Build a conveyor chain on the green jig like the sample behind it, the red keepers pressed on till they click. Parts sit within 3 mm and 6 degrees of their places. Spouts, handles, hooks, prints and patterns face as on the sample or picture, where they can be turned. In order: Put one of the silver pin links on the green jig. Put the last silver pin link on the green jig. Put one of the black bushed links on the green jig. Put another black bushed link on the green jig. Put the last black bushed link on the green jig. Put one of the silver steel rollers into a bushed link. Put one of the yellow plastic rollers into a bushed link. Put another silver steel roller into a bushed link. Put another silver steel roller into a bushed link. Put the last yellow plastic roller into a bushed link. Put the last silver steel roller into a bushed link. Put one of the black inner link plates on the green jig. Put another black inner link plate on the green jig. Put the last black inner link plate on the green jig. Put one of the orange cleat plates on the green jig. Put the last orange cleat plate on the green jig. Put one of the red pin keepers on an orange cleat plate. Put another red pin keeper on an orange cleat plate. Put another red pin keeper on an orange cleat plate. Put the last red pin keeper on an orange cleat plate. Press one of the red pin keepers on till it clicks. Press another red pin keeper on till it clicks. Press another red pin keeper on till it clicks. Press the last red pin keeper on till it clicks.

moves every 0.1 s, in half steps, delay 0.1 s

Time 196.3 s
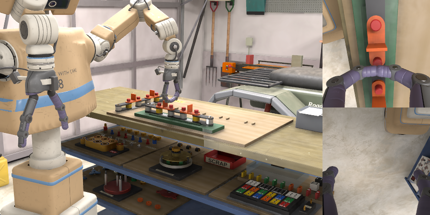C515 R434575475500600500542500591126t500426646i500574647e380486474 L514601656500600500564500577000t500506628i500496629e483504692

L498518499t500497496i500508493
L498520499t500501499i500502498
L497524501t500492495i500514491
L497524501t500484490i500524481
Lt500480487i500529476
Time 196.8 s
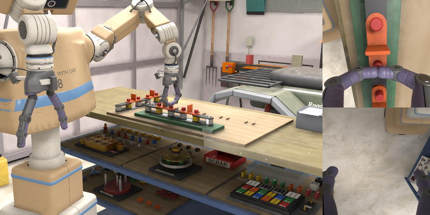C515 R434575475500600500542500591126t500426646i500574647e380486473 L514604656501600500564499577000t500508624i500496625e484505692

L499518504t500479488
L497506503i500530477
L497494503t500502506i500499506
L497484501t500500504i500499504
L501476498t500499503
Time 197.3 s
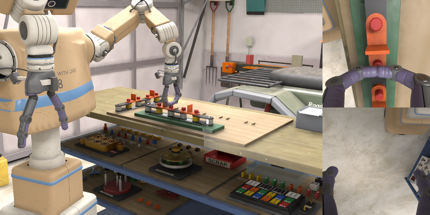C515 R434575475500600500542500591126t500426646i500574647e380486474 L514602656500600500564500577000t500508629i500496629e483505692

L510474489t500491494i500514490
L526480479t500482486i500527477
L540492467t500478479i500533465
L551502460t500479481i500532468
L543508464
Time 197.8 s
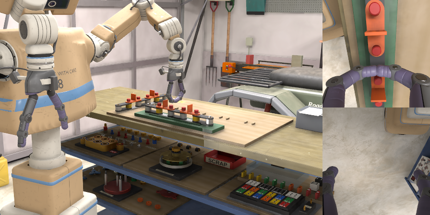C515 R434575475500600500542500591126t500426646i500574647e380486474 L523599649500600500564500577000t500506628i500496629e488501683

L524510476t500479482
L509512490t500481483i500530471
L501516498t500484486i500526476
L497518501t500488489i500522481
L497520501t500486488i500524480
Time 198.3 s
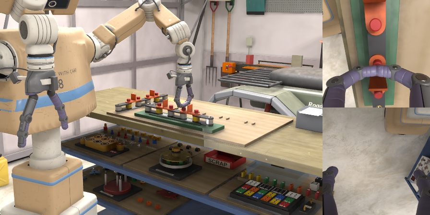C515 R434575475500600500542500591126t500426646i500574647e380486474 L526602646500600500564500577000t500506628i500496629e492503679

L499524502t500480483i500530470
L499526502i500530472
Lt500479485
L499522502
L499510502i500531473
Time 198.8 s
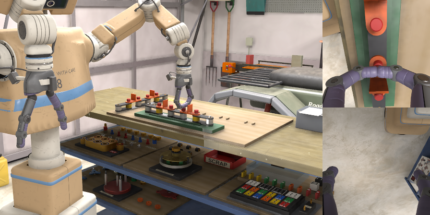C515 R434575475500600500542500591126t500426646i500574647e380486474 L526603646501600500564499577000t500507626i500496627e492503679

L499496502t500478485
L499486502
L499474502i500532470
L502460494t500479482
L511454487i500532468e499488483
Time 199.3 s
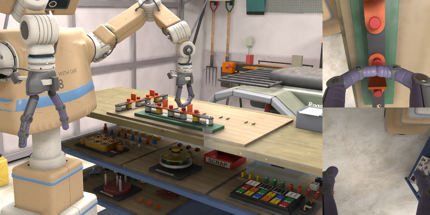C515 R434575475500600500542500591126t500426646i500574647e380486474 L527600645500600500564500577000t500506629i500496629e490501678

L530466472t500478481e518504470
L546486462e535520457
L546510462e539524452
L535524469
L519526481t500482484i500529473
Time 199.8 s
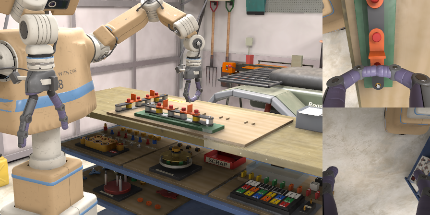C515 R434575475500600500542500591126t500426646i500574647e380486474 L537597636500600500564500577000t500506629i500496629e497504669

L504526493t500485488i500524479
L500522500t500489491i500519484
L499520502t500493493i500514489
L497518501t500497496i500508493
L497520501t500494496i500511493
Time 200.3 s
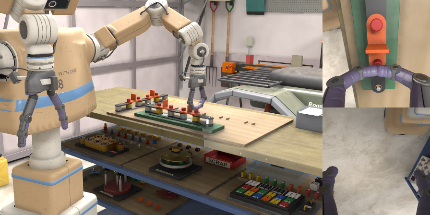C515 R434575475500600500542500591126t500426646i500574647e380486474 L538602635500600500564500577000t500507627i500497628e499507667

L497524503t500485490i500522482
L499524504t500479485i500529473
L499524504t500479486i500530474
L499520504
L499508504
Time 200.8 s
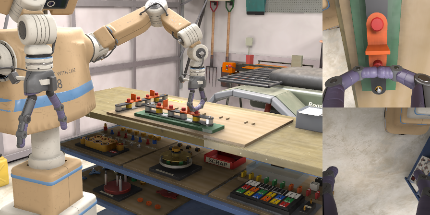C515 R434575474500600500542500591126t500426646i500574647e380486474 L538603635501600500564499577000t500507625i500496626e500508667

L497498503t500500505i500499505
L497496503t500499504i500499504
Li500499502
Lt500492495i500515491
Lt500483486i500527477
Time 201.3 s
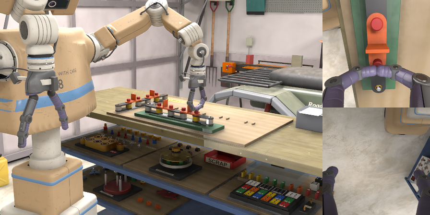C515 R434575475500600500542500591126t500426646i500574647e380486474 L538602635500600500564500577000t500507629i500495630e499507667

L497500501t500479481i500533468
L497488503t500479482
L498470508t500480483i500531470
L496446520t500489492i500521484e487484515
L493426535t500511505i500493504e479480527
